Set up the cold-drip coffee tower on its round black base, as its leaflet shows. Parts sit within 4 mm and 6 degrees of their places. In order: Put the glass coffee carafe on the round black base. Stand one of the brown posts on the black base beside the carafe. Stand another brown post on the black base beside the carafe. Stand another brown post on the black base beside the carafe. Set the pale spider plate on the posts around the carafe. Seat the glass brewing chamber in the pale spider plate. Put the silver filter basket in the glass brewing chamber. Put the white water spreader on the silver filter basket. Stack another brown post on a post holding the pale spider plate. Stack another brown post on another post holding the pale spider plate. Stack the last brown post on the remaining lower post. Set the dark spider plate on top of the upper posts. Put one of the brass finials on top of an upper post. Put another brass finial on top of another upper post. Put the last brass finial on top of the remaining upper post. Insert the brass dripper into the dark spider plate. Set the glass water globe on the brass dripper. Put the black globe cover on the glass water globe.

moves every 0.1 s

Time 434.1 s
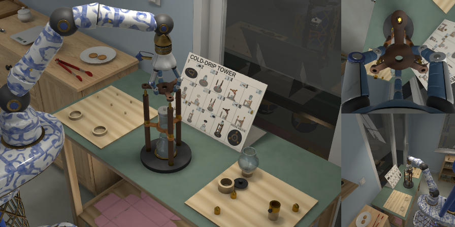C535 R491731618500600500568500573063t500461646i534519646m466520646e411661608

Ri478489493
hold
hold
R500501500
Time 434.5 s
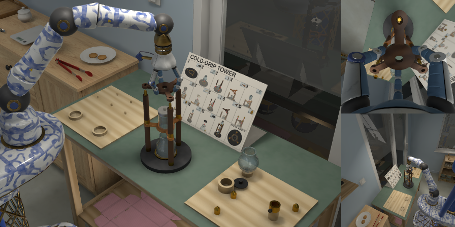C535 R491731618500600499568500573063t500461646i534520646m466520646e411661608

R500503500
R500505500
R500506500501499501500
R500506500
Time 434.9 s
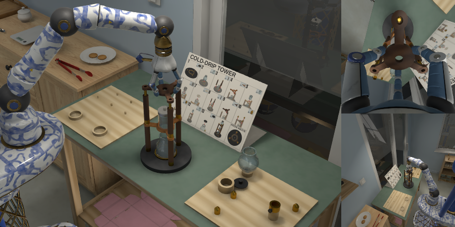C535 R491733618500600500568500574063t500461646i534520646m466520646e411661608

R500505500
R500505500
R500505500
R500505500
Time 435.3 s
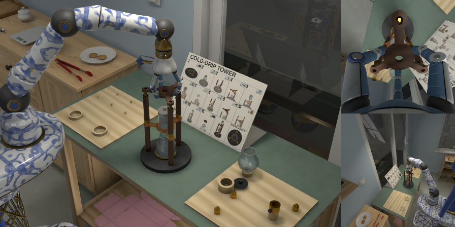C535 R491735618499600500568500574063t500461646i534520646m466520646e412662608

R500504500
R499504500
R499505500
R500505500
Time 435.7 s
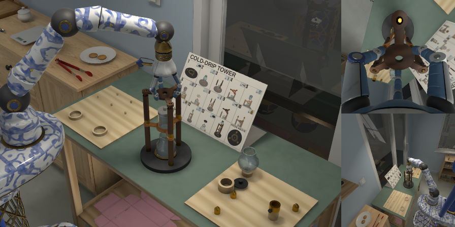C535 R491738618499600500568500574063t500461646i534520646m466520646e412662608

R500505500
R500505500
R500504500
R500505500
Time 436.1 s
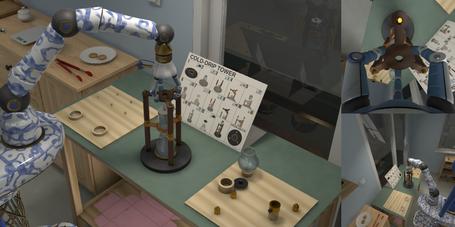C535 R491740619499600500568500574063t500461646i534520646m466520646e412662608

R500505500m521489493
R500504500
R500500500
hold
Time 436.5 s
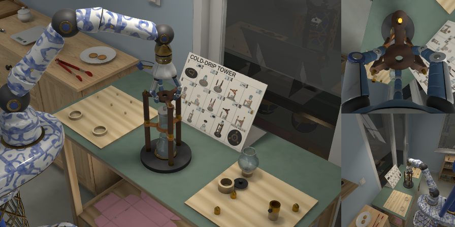C535 R491740618499600500568500574063t500462646i534520647m466520646e413662608

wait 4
Rt500510498i486492496m514493496
Rt500502500i497498500m504498500
Rt500499500i501500500m499500500
Rt500499500i501501500m499501500
Rt500498500i501501500m499501500
Rt500498500i502501500m498501500
hold
Rm499500500
R500497500t500496500i503502500m497501500
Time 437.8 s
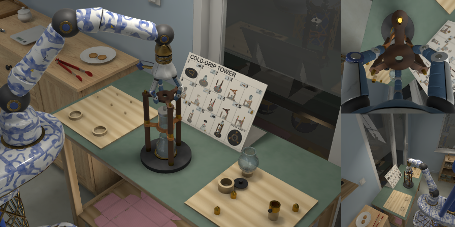C535 R491740619499600500568500574070t500458646i537522647m463522647e413662608

R500491500t500495500m497502500
R500482500
R500472500
R500469500i501500500
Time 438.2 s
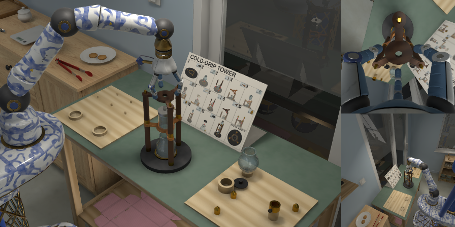C535 R491733619500600500568500574077t500453646i540523647m460523647e411661607

R500476500
R500485500
R500493500
hold
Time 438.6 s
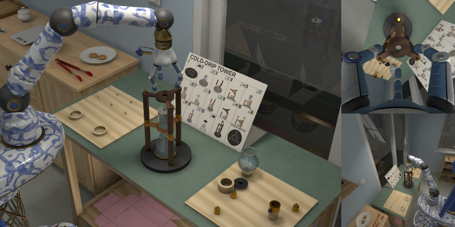C535 R491726619500600500568500574077t500453646i540523647m460523647e411661607

hold
hold
B500498500
B500494500
B500489500
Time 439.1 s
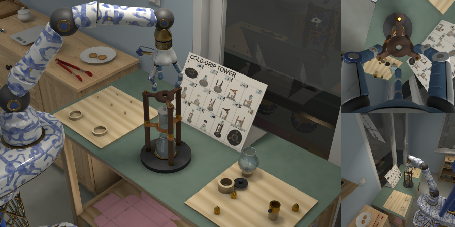C535 R491726618500600500568500574077t500453646i540523647m460523647e412661606

R501500499 B500484500
B500478500
B500473500
B500468500
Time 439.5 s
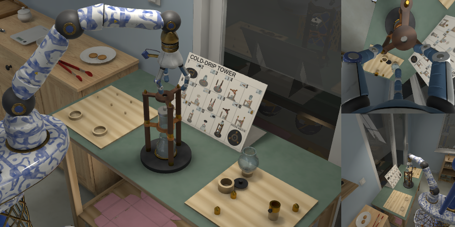C535 R498726612500600500568500574077t500453646i540523647m460523647e418661601

B501463500
B501459500
B500455499
B500452499
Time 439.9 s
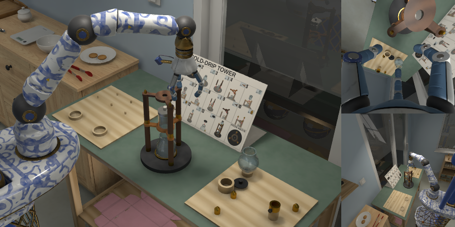C535 R511726601499600500568500574077t500453646i540523647m460523647e431661589

B500449500
B501446500
B501443500
B500441500
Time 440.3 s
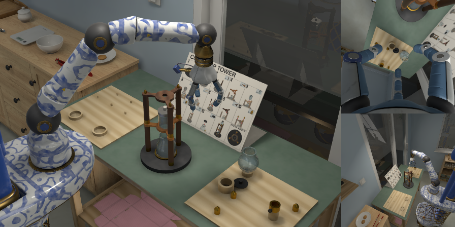C535 R527726585500600500568500574077t500453646i540523647m460523647e447661574

B500441500
B500440499
B501440499
B501441500
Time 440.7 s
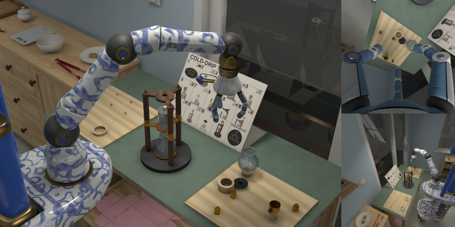C535 R546726568499600500568500573077t500453646i540523647m460523647e466661557

B501441500
B500444500
B500445500
B500447500
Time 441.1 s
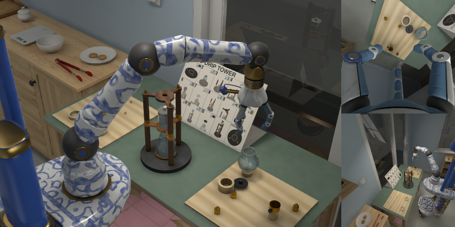C535 R561726554499600500568500574077t500453646i540523647m460523647e483661541

B500449499
B500454499
B501458500
B501461500
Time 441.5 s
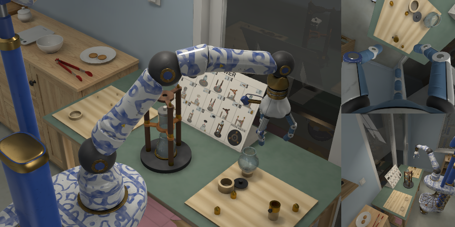C535 R576726540499600500568500573077t500453646i540523647m460523647e498661527

B500465500
B500470500
B500475500
B500481500
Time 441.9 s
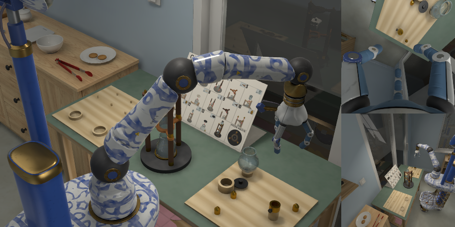C535 R587726529499600500568500573077t500453646i540523647m460523647e507661519

B500487500
B500492500
hold
hold
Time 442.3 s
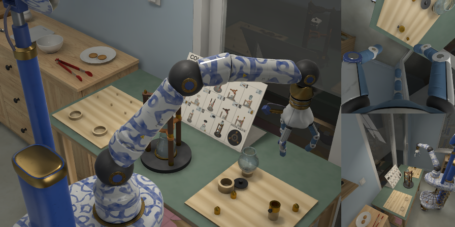C535 R590726527499600500568500573077t500453646i540523647m460523647e510661516

hold
hold
hold
R495506501500499500500t500504500i497498500m503498500
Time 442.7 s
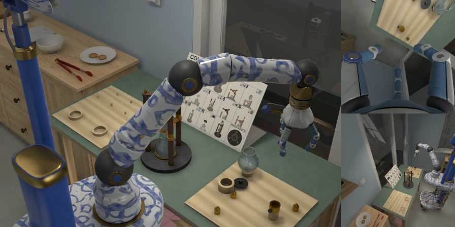C535 R590726527499600500568500573077t500453646i540523647m460523647e510661516

R490513502500497500500t500509500i492495500m508495500
R481524504500493500500t500512500i490494500m510494500
R474534506500488500500t500512500i489494500m510494500
R469540507500485500500t500512500i489494500m511494500
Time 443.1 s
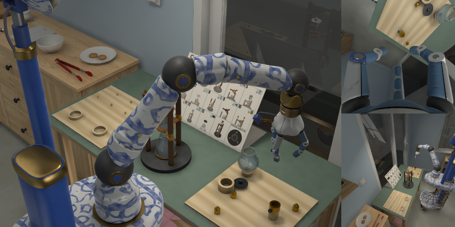C535 R583736528499600500560500580055t500465647i531518647m469518647e505657516

R468542507500483500500t500502500i498499500m502499500
R469541506500481500500t500505499i493496498m507496498
R470539506500481500500t500502500i497499500m502499500
R471538506500481500500t500504500i496498500m504498500
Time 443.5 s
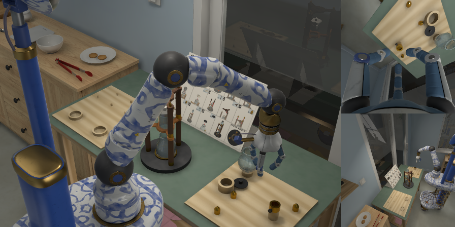C535 R570753531499600500537500593039t500472646i524514646m476514646e500654515

R473536506500481500500t500501500i498499500m502499500
R473537506500480500500t500508497i490494496m510494496
R472537506500481500500t500501500i498499500m502499500
R471538506500481500500t500505499i493496498m506496498
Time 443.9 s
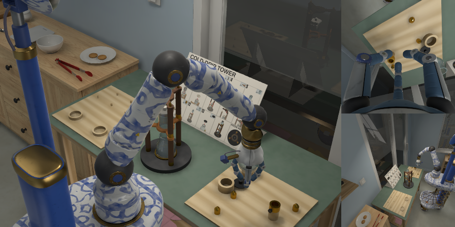C535 R559769534499600500510500600027t500477645i518510645m482511644e500654516

R472539506500481499500t500498502i504502502m496502502
R471542506500481499500
R470544506500482500500m496502502
R473540506500486500500
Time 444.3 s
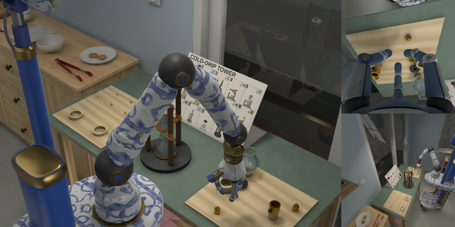C535 R547787536500600500482500598032t500476647i521512646m479512646e505658519

R478533504500490500500
R484525503500493500500
R491516502501496500500
R497507501
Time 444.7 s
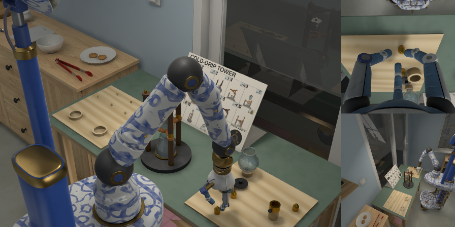C535 R540798538500600500471500596033t500476647i521512647m478512647e510662522

R499502499500500500500
hold
hold
hold
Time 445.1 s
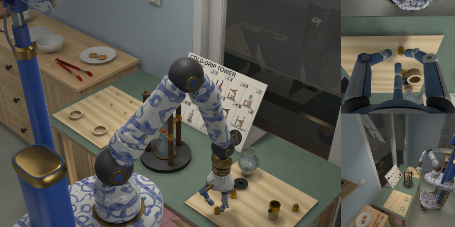C535 R540799537500600500471500596033t500476647i521512647m478512647e510662522

R500504502
R499510504
R498515505
R497517506
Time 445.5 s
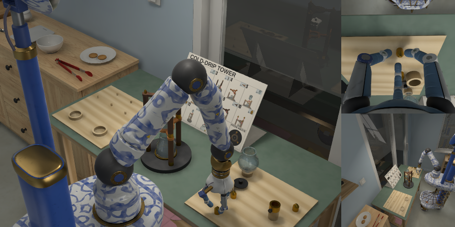C535 R539802539500600500471500596033t500476647i521512647m478512647e512665524

R498517504
R499514502t500503500i498499500m503499500
R500510500t500505500i496498500m505497500
R500505500t500506500
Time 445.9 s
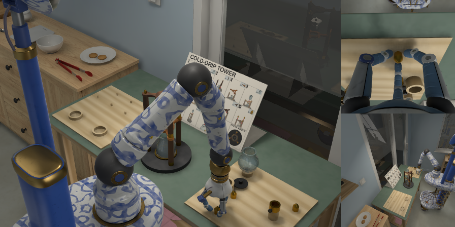C535 R539809540500600500471500596027t500479647i519511647m481511647e516669527

R500502500t500505500i496497500m505497500
Rt500505500i496497500m505497500
Rt500505500i496497500m505497500
Rt500501500i495498500m501500500
Rt500503499i497499499m504498498
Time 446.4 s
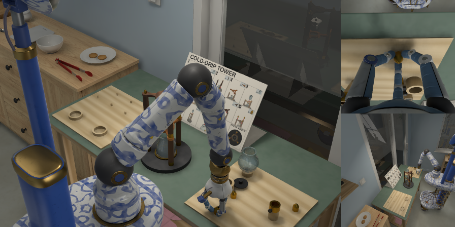C535 R539809540500600500471500596018t500484647i515508647m485509648e516670527

Rt500508496i491495495m511494494
Rt500511495i488493493m514492492
hold
R500499500i489495494m513492493
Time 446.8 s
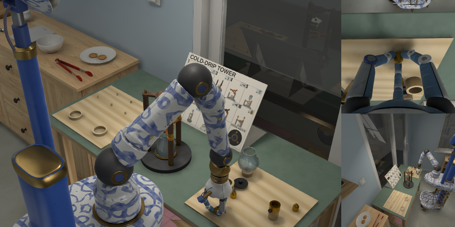C535 R539809540500600500471500596016t500485647i514507646m486509647e516670527

R500493500
R500484500
R499469502
R497457504t500510495i488494494m513491493
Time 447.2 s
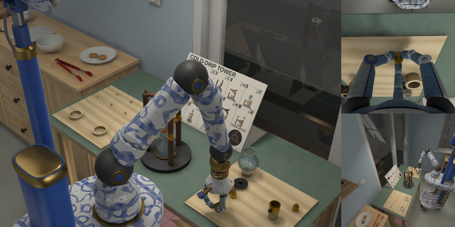C535 R539803540500600500471500596016t500485647i514507646m486509647e512665525

R495449506t500511495i487494493m515490492
R492447509t500512494i485493492m516489491
R490447514t500513493i484492491m517489490
R487449518
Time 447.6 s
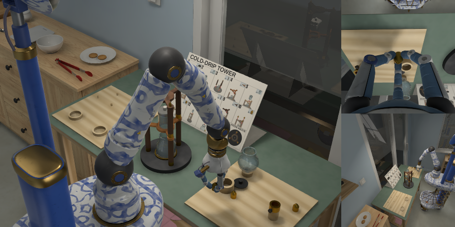C535 R536784543501600500471500596015t500485646i514507646m486508647e495652519

R485450521
R482452524
R480455527500499501500
R478458529
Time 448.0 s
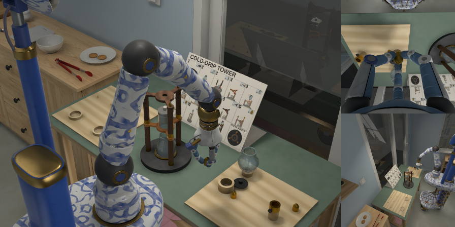C535 R528761553501600500471500596015t500486646i514507646m486508647e479646515

R477460532
R474462535
R473466536
R472468537
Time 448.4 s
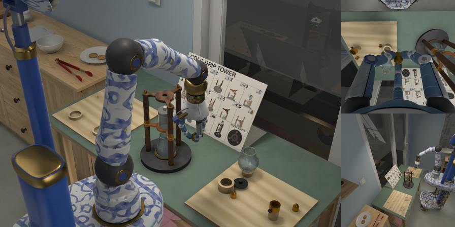C535 R517745567501600500471501596015t500486646i514507646m486508647e470644513

R470471538
R469473540
R469476541
R469478541
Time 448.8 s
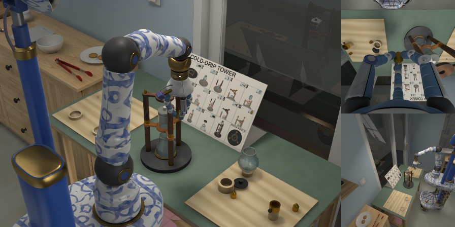C535 R505733583501600500471501596015t500486646i514507646m486508647e468644516

R468481541
R467483542
R467486543
R467489543
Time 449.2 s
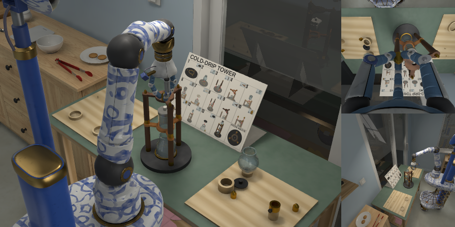C535 R491726600501600500471501596015t500486646i514507646m486508647e471646524

R466494543t500512494i484493491m517488490
R467498542500500501500
R471504537
R478510530
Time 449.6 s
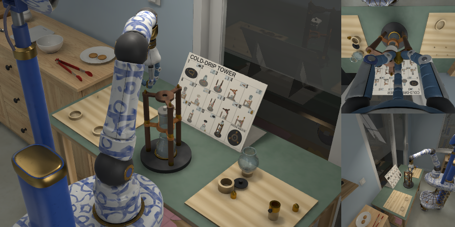C535 R477725618500600499471501596015t500486646i513508646m485508647e473651538

R486512518
R493511508
R498507502
hold
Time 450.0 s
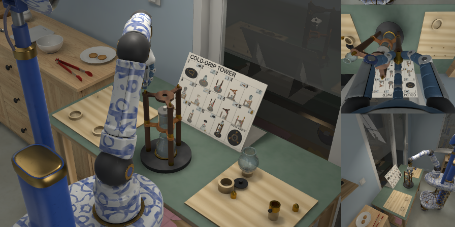C535 R473730623500600499471501596015t500486646i513508646m485508647e473654543

hold
hold
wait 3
R502501500
R503503502501500500500
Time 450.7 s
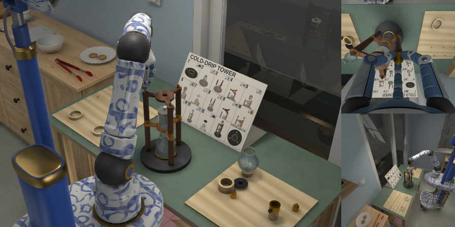C535 R473730623500600500471500596015t500486646i513508646m485508647e474654543

R503504502
R502504501500500499500
R501505501
R500505501
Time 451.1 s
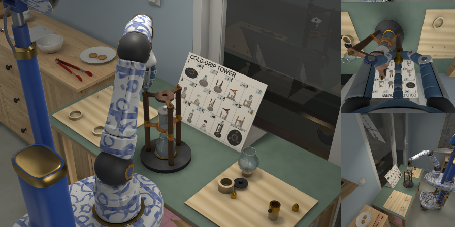C535 R474732624501600500471500596015t500486646i513508646m485508647e474654544

R500504500
R500504499
R500505499
R500505500
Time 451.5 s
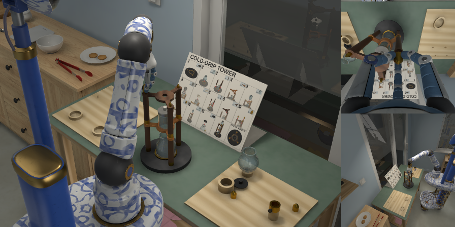C535 R474734623501600500471500596015t500486646i513508646m485508647e474654544

R501504500t499512494i485493492m518489489
R500504500
R500504500
R500504500
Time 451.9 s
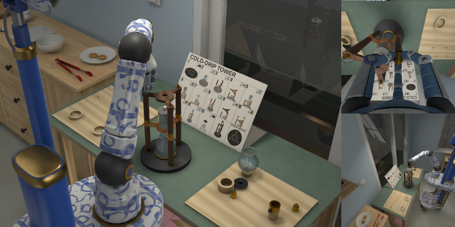C535 R474736624501600500471500596015t500486646i513508646m485508647e474655545

R500503499
hold
R500500500
hold
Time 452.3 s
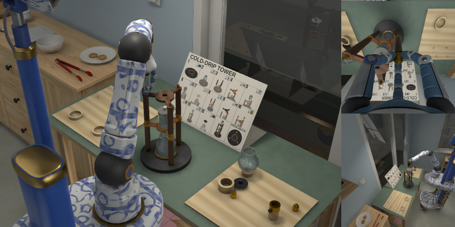C535 R474736624501600500471500596015t500486646i513508646m486508647e474655545

hold
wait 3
Rt499511495i486493493
Rt500505498i493497497m509495496
R501500500t500499500i499500500m500500501
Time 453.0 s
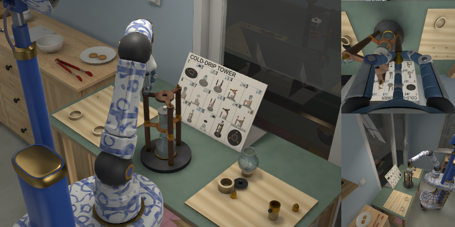C535 R474736624501600500471500596015t500485646i514508646m486508647e474655545

Ri501501500m499500500
Rt500499500m499501500
Rt500498499i501501499m498501499
Rt500497499i502502499m497501499
Rt500497500i503502500
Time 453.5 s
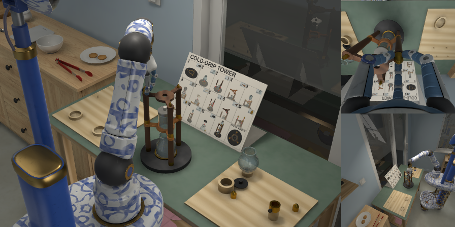C535 R474736624501600500471500596022t500482646i516509646m483510647e474655545

Rt500499500i501501500m499500500
R500495500t500495500i504502500m497502500
R500488500t500498500i501500500m500501500
R502478498t500495501i504502501m497502500
